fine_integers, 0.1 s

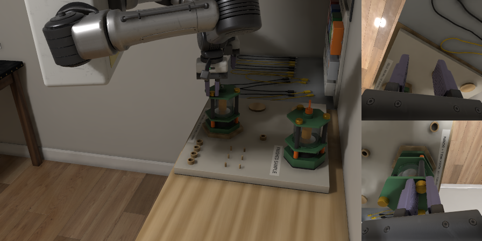R 364 52 187, 0 0 -100, -100 3 0, 17. L 424 352 154, 0 0 -100, 99 12 0, 42. Base. Camera 339 -1117 728, -6 87 -48, 100 4 -6
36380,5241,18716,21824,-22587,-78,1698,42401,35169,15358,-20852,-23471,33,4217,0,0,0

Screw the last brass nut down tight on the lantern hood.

36380,5240,18716,19347,-24749,-79,1109,42429,35175,15366,-20853,-23470,31,4217,-2,-6,-1
